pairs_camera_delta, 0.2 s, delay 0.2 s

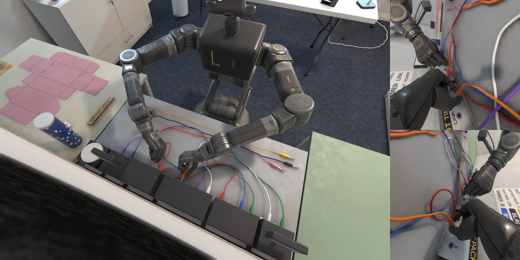R -180 132 793, -24 90 37, 91 34 -23, 1, tips 15 36 125, 15 60 126, 7 45 65, -10 42 58, -22 41 53. L -43 184 759, -26 89 37, 90 36 -23, 2, tips 15 -35 125, 16 -59 126, 7 -45 65, -10 -42 58, -22 -41 53. Base. Camera 789, -3 -49 -87

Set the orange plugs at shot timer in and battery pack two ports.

R: position x=-2 y=+3 z=-1 grip=-1 thumb thumb_x=+1 thumb_y=+7 thumb_z=-2 index index_x=+1 index_y=-8 index_z=-2 middle middle_x=+0 middle_y=+0 middle_z=+0 ring ring_x=+0 ring_y=+0 ring_z=+0 little little_x=+0 little_y=+0 little_z=+0 | L: position x=-2 y=+3 z=-1 grip=-2 thumb thumb_x=+1 thumb_y=-6 thumb_z=-2 index index_x=+1 index_y=+6 index_z=-2 middle middle_x=+0 middle_y=+0 middle_z=+0 ring ring_x=+0 ring_y=+0 ring_z=+0 little little_x=+0 little_y=+0 little_z=+0 | base forward=+0 left=+0 turn_left=+0.0
